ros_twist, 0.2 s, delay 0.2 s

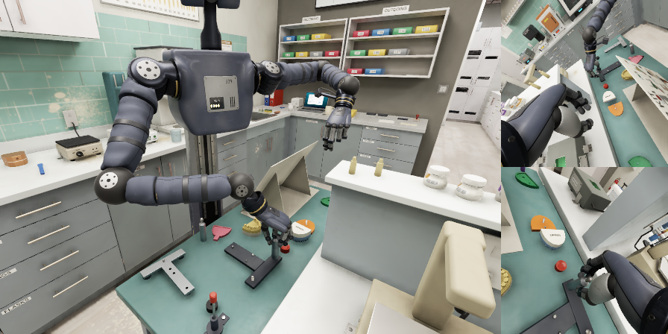R 440 -1 81, -1 0 -100, 56 83 0, 14, tips 15 32 124, 24 60 125, 6 61 125, -10 41 57, -22 41 52. L 359 299 310, 0 0 -100, -45 90 0, 16, tips 15 -32 124, 23 -62 125, 6 -63 125, -10 -40 66, -21 -39 59. Base. Camera 867 -377 566, -77 51 -39, 55 84 1

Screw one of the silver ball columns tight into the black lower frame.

right_twist: {linear: {x: -0.010, y: -0.004, z: -0.006}, angular: {x: 0.01, y: 0.02, z: -2.07}}
right_gripper: {position: 0.000}
right_thumb: {thumb_x: 0.000, thumb_y: 0.000, thumb_z: 0.000}
right_index: {index_x: 0.000, index_y: 0.000, index_z: 0.000}
right_middle: {middle_x: 0.000, middle_y: 0.000, middle_z: 0.000}
right_ring: {ring_x: -0.001, ring_y: 0.008, ring_z: -0.004}
right_little: {little_x: 0.000, little_y: 0.000, little_z: 0.000}
left_twist: {linear: {x: 0.000, y: 0.000, z: 0.000}, angular: {x: 0.00, y: 0.00, z: 0.00}}
left_gripper: {position: 0.016}
left_thumb: {thumb_x: 0.000, thumb_y: 0.000, thumb_z: 0.000}
left_index: {index_x: 0.000, index_y: 0.000, index_z: 0.000}
left_middle: {middle_x: 0.000, middle_y: 0.000, middle_z: 0.000}
left_ring: {ring_x: 0.000, ring_y: 0.000, ring_z: 0.000}
left_little: {little_x: 0.000, little_y: 0.000, little_z: 0.000}
cmd_vel: {linear: {x: 0.000, y: 0.000}, angular: {z: 0.00}}
